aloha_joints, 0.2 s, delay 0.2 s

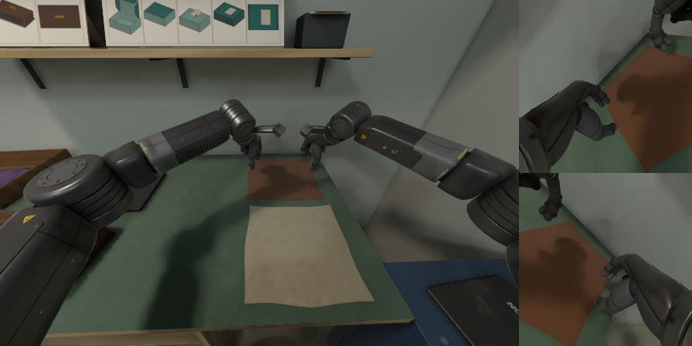R joints 108 34 -88 71 -104 62 -152, 702 -180 81, 6 1 -100, 97 22 6, 41, tips 15 19 124, 24 75 125, 6 75 125, -10 40 66, -21 39 59. L joints 107 13 -84 64 65 -69 44, 698 18 86, 7 -1 -100, -98 19 -7, 42, tips 15 -18 124, 23 -76 125, 7 -76 125, -10 -40 66, -21 -39 59. Torso joints 176. Base. Head 0 26. Camera 177 -1 412, 81 0 -59, 0 -100 0
[1.860, 0.226, -1.468, 1.124, 1.127, -1.199, 0.770, 0.44, 0.015, -0.018, 0.124, 0.023, -0.076, 0.125, 0.007, -0.076, 0.125, -0.010, -0.040, 0.066, -0.021, -0.039, 0.059, 1.890, 0.586, -1.542, 1.243, -1.814, 1.079, -2.645, 0.43, 0.015, 0.019, 0.124, 0.024, 0.075, 0.125, 0.006, 0.075, 0.125, -0.010, 0.040, 0.066, -0.021, 0.039, 0.059, 0.176, 0.000, 0.000, 0.000, 0.001, 0.449]

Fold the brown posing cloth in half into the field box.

[1.812, 0.152, -1.502, 0.973, 1.153, -1.138, 0.717, 0.44, 0.015, -0.018, 0.124, 0.023, -0.076, 0.125, 0.007, -0.076, 0.125, -0.010, -0.040, 0.066, -0.021, -0.039, 0.059, 1.831, 0.532, -1.552, 1.133, -1.800, 1.041, -2.706, 0.43, 0.015, 0.018, 0.124, 0.024, 0.075, 0.125, 0.006, 0.076, 0.125, -0.010, 0.040, 0.066, -0.021, 0.040, 0.059, 0.175, 0.000, 0.000, 0.000, 0.002, 0.449]
